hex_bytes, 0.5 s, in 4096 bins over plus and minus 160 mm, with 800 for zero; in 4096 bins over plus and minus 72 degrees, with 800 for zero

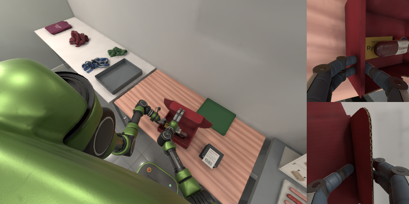R 197 745 404, 55 -22 81, -13 -97 -19, 18, tips 0 -16 145, 12 19 146, -12 19 146. L 62 929 400, 47 88 -9, 69 -43 -59, 7, tips 0 14 145, 12 -10 146, -12 -10 147. Base. Camera 1004, 0 84 55, 100 0 0

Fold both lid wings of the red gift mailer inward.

80186B8198707FF804B878007E58048007F68118007F5810800800800800800800FFF800800800800800800800800800800800800
